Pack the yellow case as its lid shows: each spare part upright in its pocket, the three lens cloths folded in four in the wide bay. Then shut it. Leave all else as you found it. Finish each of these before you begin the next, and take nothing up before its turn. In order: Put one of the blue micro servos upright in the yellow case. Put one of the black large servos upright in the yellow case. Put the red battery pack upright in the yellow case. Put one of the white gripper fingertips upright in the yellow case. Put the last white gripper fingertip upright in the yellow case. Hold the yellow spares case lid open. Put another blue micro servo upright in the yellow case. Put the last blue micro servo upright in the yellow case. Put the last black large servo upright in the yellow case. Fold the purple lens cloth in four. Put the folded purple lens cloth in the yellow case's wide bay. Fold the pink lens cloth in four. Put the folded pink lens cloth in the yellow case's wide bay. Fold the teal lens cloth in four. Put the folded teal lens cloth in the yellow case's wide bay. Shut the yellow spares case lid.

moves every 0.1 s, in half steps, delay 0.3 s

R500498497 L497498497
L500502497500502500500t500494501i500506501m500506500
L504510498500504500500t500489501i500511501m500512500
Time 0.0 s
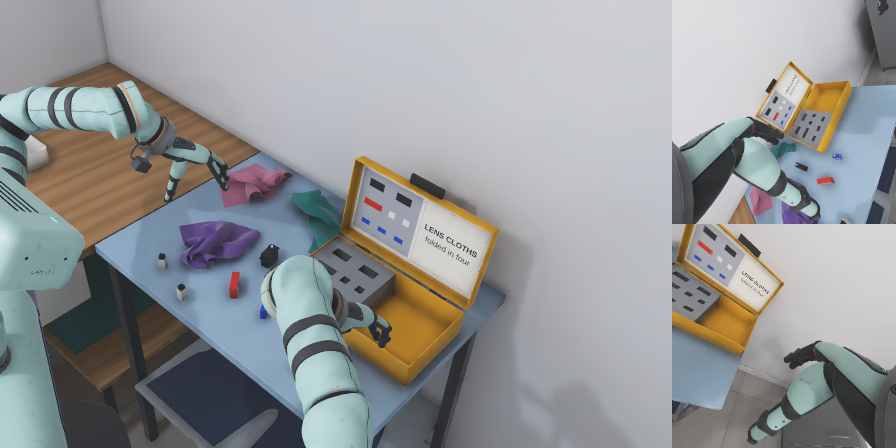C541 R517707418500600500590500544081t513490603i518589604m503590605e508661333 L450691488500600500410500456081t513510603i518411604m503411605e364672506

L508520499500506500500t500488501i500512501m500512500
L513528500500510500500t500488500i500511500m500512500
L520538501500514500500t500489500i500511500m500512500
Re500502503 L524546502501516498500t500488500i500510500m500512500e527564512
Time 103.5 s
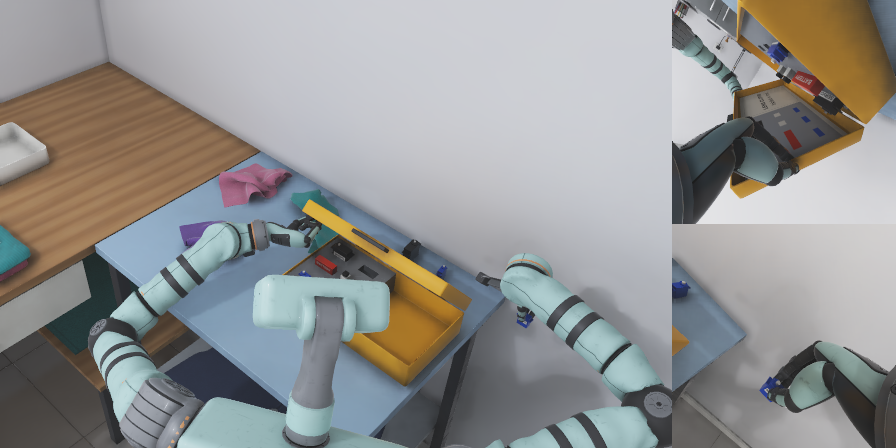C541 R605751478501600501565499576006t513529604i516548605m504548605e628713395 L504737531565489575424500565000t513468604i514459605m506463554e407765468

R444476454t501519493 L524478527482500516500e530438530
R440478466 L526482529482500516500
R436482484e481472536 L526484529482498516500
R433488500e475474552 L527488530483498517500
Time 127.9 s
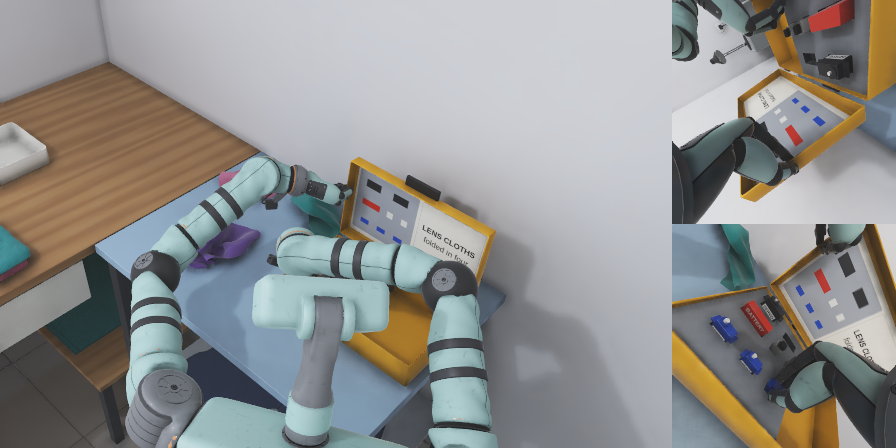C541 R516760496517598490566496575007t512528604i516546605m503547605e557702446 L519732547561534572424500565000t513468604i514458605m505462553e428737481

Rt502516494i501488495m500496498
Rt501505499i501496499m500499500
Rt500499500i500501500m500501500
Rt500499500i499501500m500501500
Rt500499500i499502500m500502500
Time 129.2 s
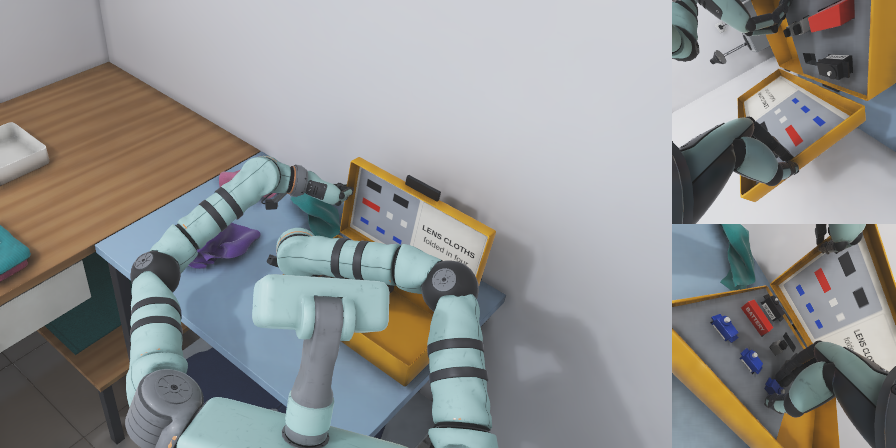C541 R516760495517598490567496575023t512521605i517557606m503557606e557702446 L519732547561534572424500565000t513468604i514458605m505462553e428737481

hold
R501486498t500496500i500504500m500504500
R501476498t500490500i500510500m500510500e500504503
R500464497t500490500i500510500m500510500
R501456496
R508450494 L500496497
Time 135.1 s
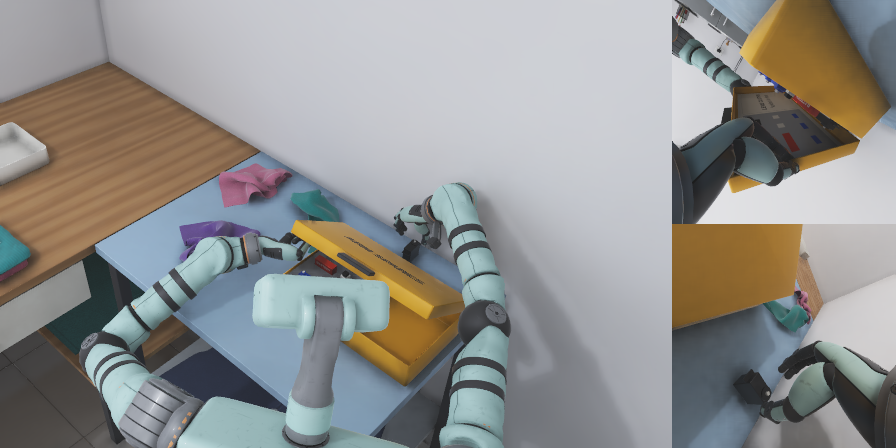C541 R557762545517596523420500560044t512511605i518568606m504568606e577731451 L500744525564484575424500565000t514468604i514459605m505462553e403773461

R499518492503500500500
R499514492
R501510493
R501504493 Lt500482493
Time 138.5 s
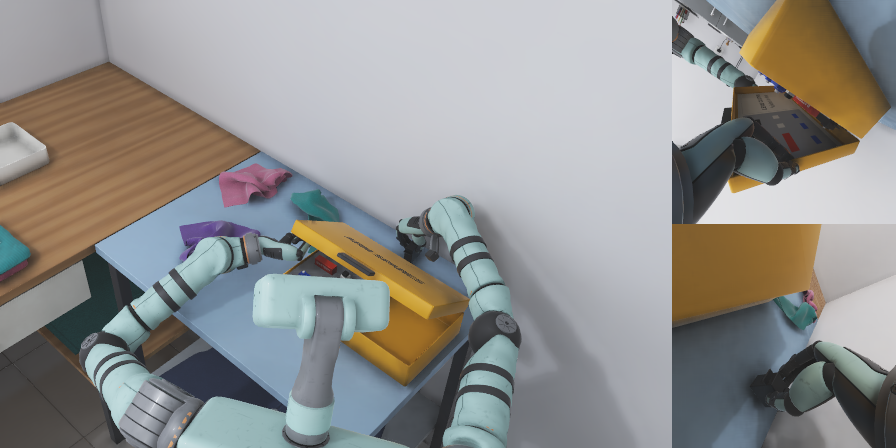C541 R557767544518595524420500560015t512524604i517551605m503551605e582734450 L500744525564484575424500565000t513468604i514459605m505462553e403773461

R523464469500508500500
R541474453500510500500 L500494497
R555484439499514502500
R559488434499516502500
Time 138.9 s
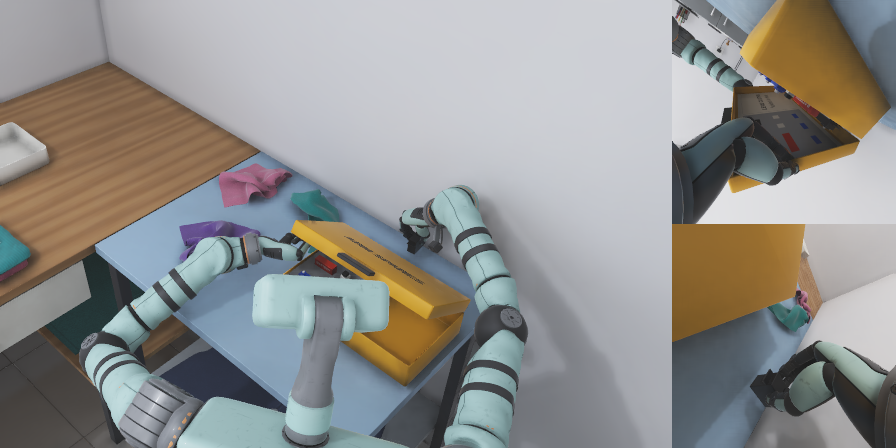C541 R561759540519595523422500563015t512524604i517551605m503551605e587729447 L500744525564484575424500565000t513468604i514458605m505462553e403773461

R559490434500514500500
R559490434499514502500
R560488436499516502500
R560488436497516500500
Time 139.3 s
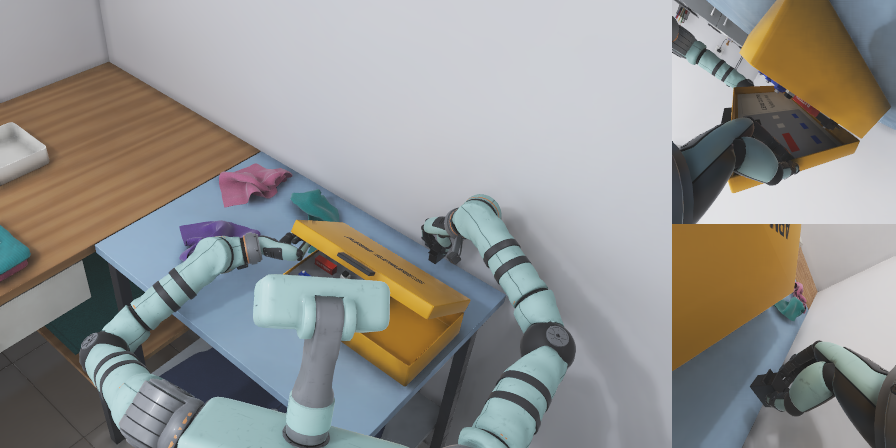C541 R574757526521595522430499571015t512524604i517551605m503551605e606729436 L500744525564484575424500565000t513468604i514458605m505462553e403773461

R559488434497516500500
R559490434497516500500e540486442
R560490436500516500500e535482441
R560488436500516500500 L500490500499500502500
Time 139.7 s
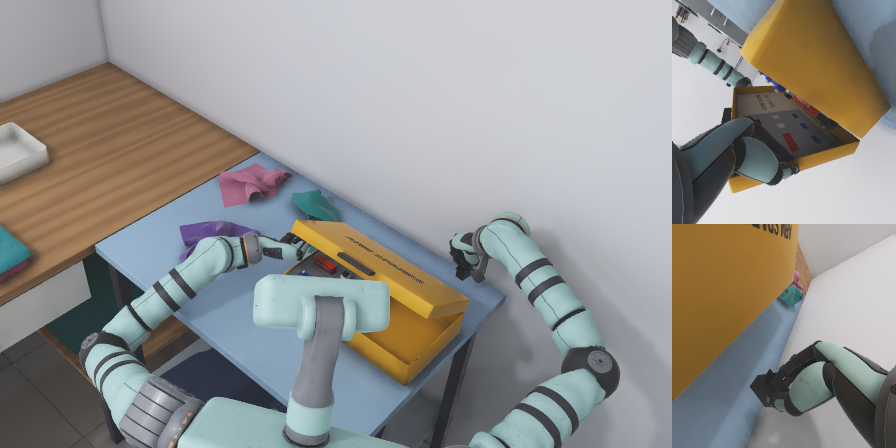C541 R587755512523596518439500580015t512524604i517551605m503551605e619727422 L500744525564484575424500565000t513468604i514458605m505462553e403773461

R559488434497516500500 L503486503496500505500
R558488436497516500500 L508480506495500506500
R555488436499516502500 L511476509491500508500
R542486436499518502500 L514472514490500510500e506444528
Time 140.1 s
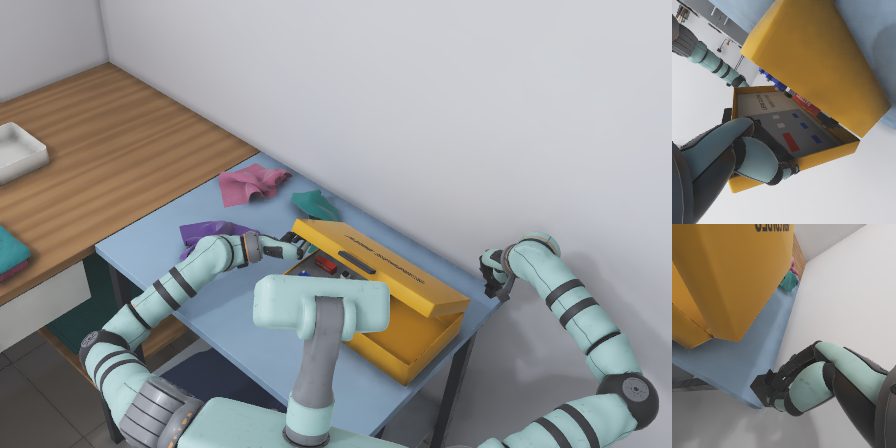C541 R599753500525596516448500586015t512524604i517551605m503551605e627723407 L500743526565486575424500565000t513468604i514459605m505462553e403771462

R524484437498520499500 L519470518488500511500e512440530
R497480438498524499500 L524468525484498513500t500481492
R473476439500528500500 L527468530483498514500
R454474439499530502500 L529472534482500516500
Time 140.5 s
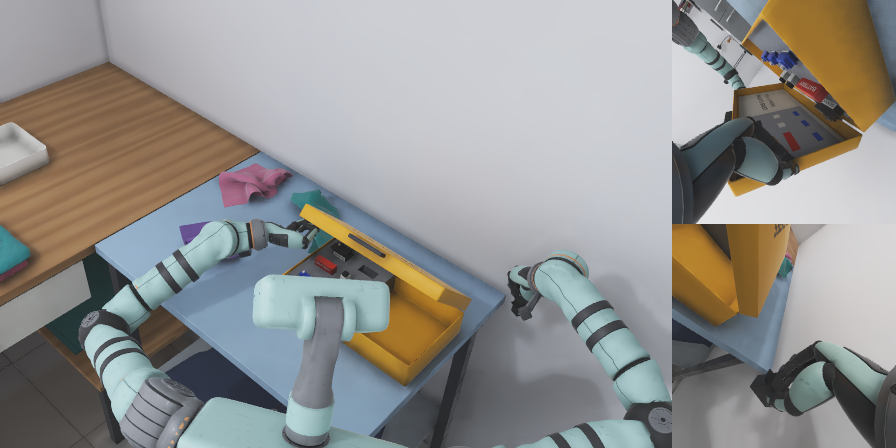C541 R608751485527596511463500593015t512524604i517551605m503551605e631719392 L504737530565498576424500565000t513469604i514459605m505462553e404760468

R446472440499530502500 L531476535482500516500
R442472445497530500500 L531480535483500514500
R440472451497530500500 L531484535485498516500
R439476468500532500500 L529490531486498514500
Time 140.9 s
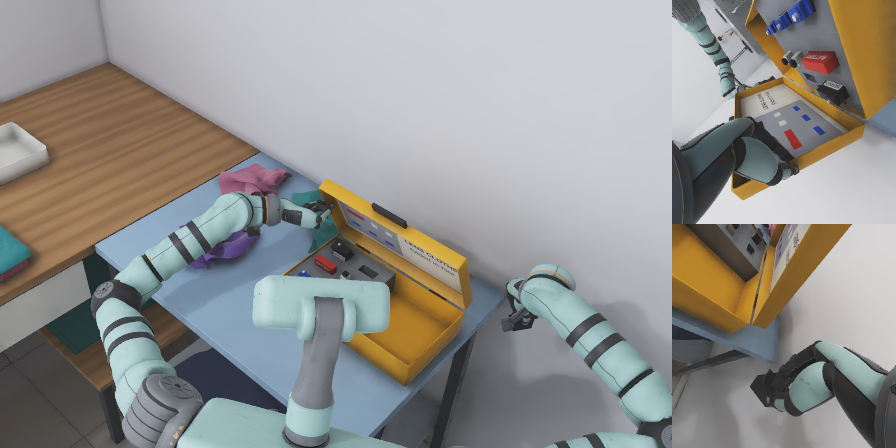C541 R599746473529596506482499598015t512524604i517550605m503551605e631716386 L510733537565514575424500565000t512468604i514459605m505462553e412747475

R435482488500532500500 L524494527487500513500
R429486511498532499500 L521496525488500511500
R425490532498530499500 L518498520491498508500
R425490542500530500500i500487495m501494498 L511498512493498505500
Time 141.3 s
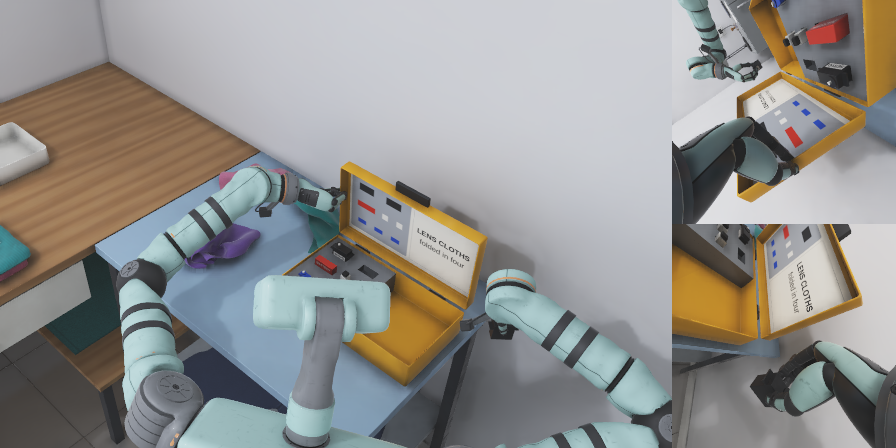C541 R586742466529596499506500600015t512524604i517550605m503551605e628712395 L517732545563529572424500565000t513468604i514459605m505462553e424740480

R425492544502532501500 L508498506496498505500
R428492547502532501500 L503496503497500503500
R431494549500530500500
R437494555501526498500
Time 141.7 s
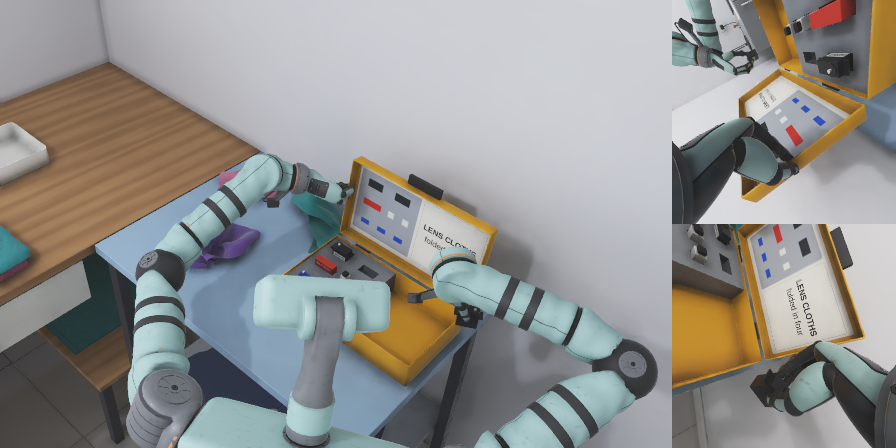C541 R570741474528596491529501596015t512524604i518550605m504552605e615704417 L520733549560537571424500565000t512469604i514459605m505462553e431736482

R443494560503524500500 L498496496
R453496557502520501500
R463498552502516501500
R470498543503514503500
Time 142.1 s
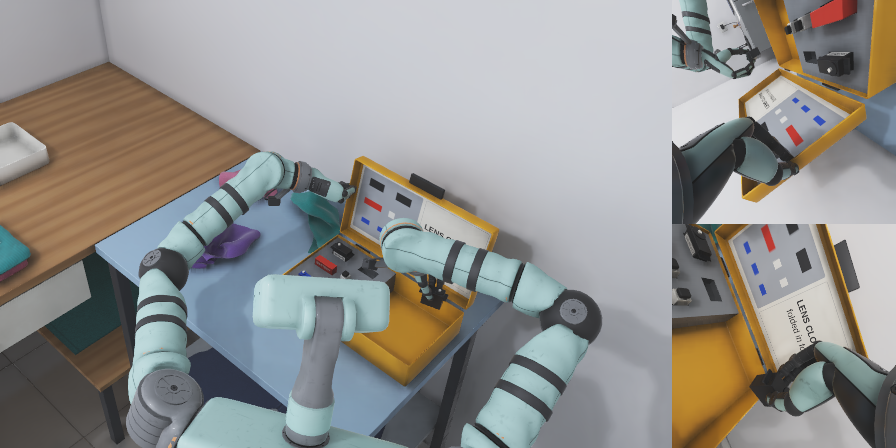C541 R556740487526595485549500587015t512524604i518550605m504552605e596697431 L520733549560538570424500565000t512468604i514459605m505462553e431736482

R476498535502512501500
R483498527502508501500
R488498518503504500500
hold
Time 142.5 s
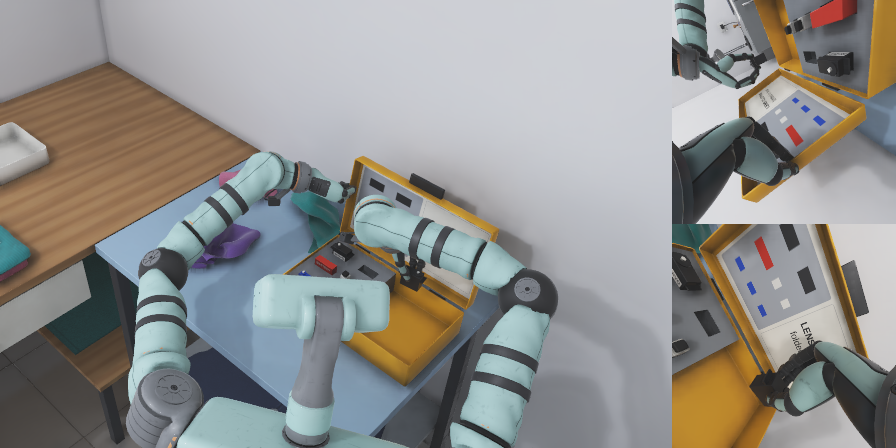C541 R549740497524595482559501580015t512524604i518550605m504552605e583697438 L520733549560538570424500565000t512468604i514459605m505462553e431736482

R498496499502500501500
hold
hold
hold
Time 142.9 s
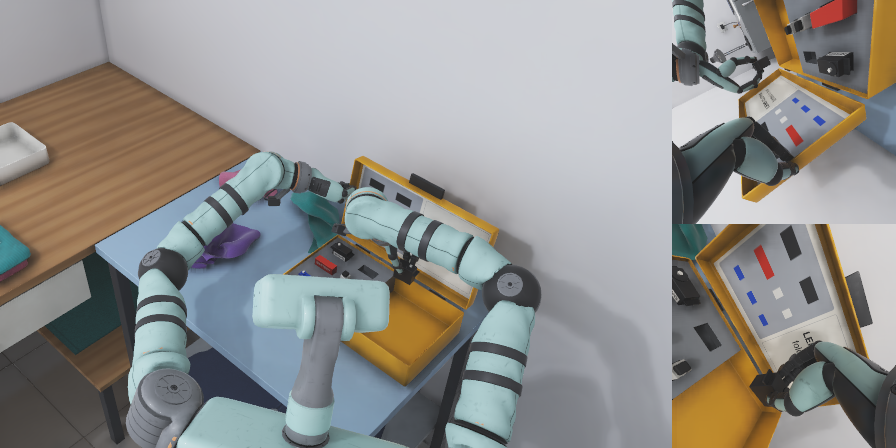C541 R547741500523596482561500579015t512524604i518550605m504552605e580697440 L520733549560538570424500565000t512468604i514459605m505462553e431736482

hold
R500498500
R502498501
hold
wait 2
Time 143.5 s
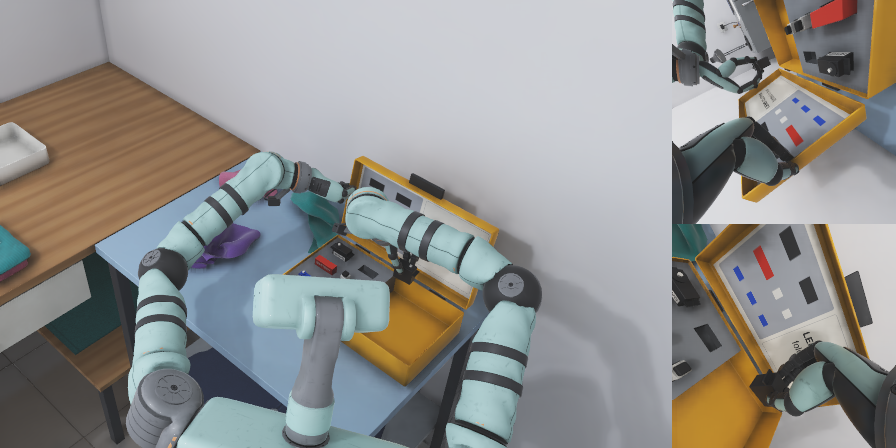C541 R547741500523596482561500579015t512524604i518550605m504552605e580698440 L520733549560538570424500565000t512468604i514459605m505462553e431736482

Lt501490496i502510496
Lt500501500i500501500
Li500499500
Rt504521492 L500498497t500502500i500499500
Lt500502500i500499500
Lt500503500i499497500
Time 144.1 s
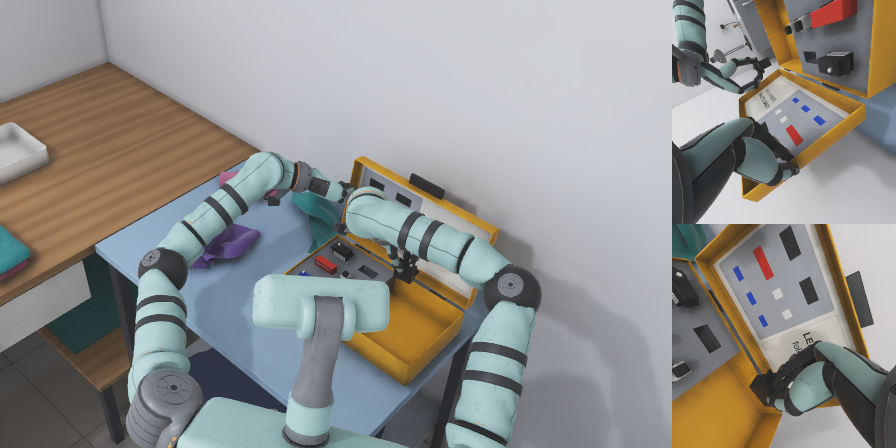C541 R547741500523596482561500579015t512524604i518550605m504552605e580698440 L520732549560537570424500565000t513470604i514457605m505462553e431736482

Lt500508500i498486499m500501504
Lt500510500i497477498m500502506
Lt500507500i499484498m500502506
Lt500503500i500494500m500500503
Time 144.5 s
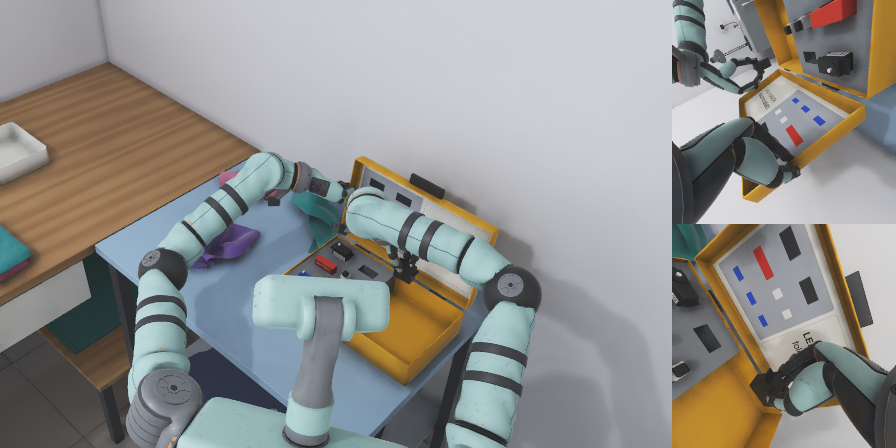C541 R547741500523596482561500579015t514524604i518551605m504552605e580698440 L520733549560537570424500565003t512474604i514454606m506462554e431736482

Lm500499504
hold
Li500502500
Rt502520493i499486495 Li500501500
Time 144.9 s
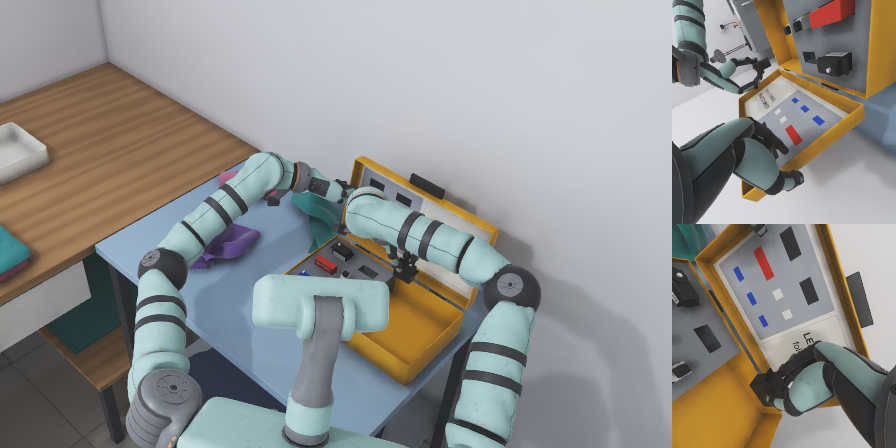C541 R547741500523596482561500579015t514524604i518551605m504552605e580698440 L520733549560537570424500565016t512480604i513440605m506464560e431736482

hold
hold
L498494493e500496500
L493492486
L485488480
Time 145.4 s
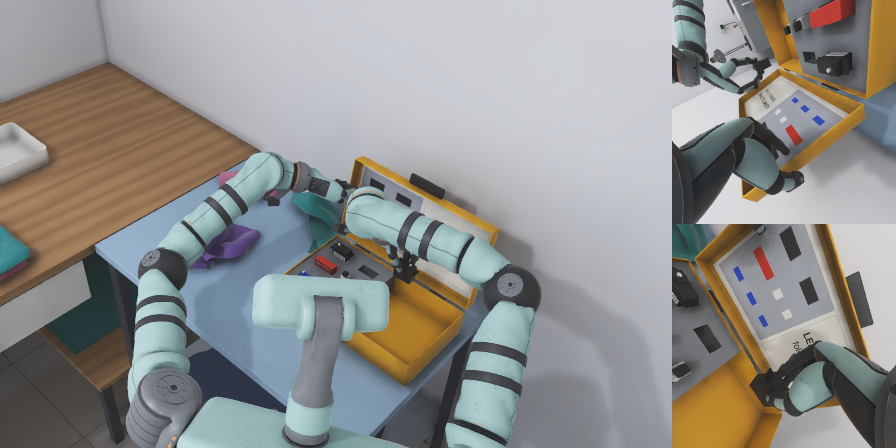C541 R547741500523596482561500579015t514524604i518551606m504552605e580698440 L520733549560537570424500565016t512480604i513441605m506463562e431736482

L477482471
L471480466499498502500
L467478465496496502500
L464480465490492502500
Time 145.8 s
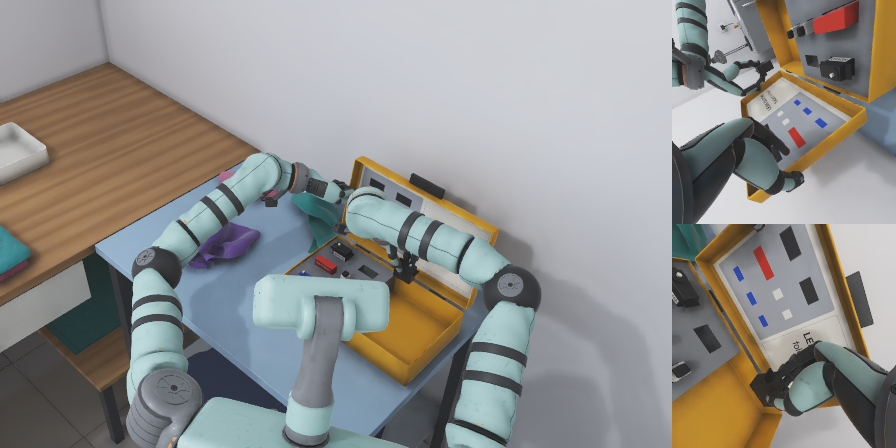C541 R547741500523596482561500579015t514524604i518551606m504552605e580698440 L517731546560537571424500565016t512480604i513441605m506463562e425735481

L460484470482486503500
L456486474478482505500
L457488477476480507500e468462479
L455490479475480508500
